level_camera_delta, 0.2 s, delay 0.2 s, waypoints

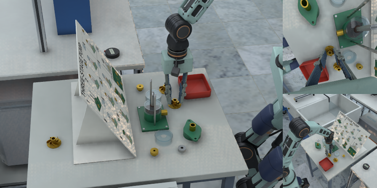R 113 1024 1276, 0 100 0, -99 0 -15, 29. Base. Camera 1059, 0 62 78, 100 0 0

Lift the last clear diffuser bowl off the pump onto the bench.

R500430500500500500514
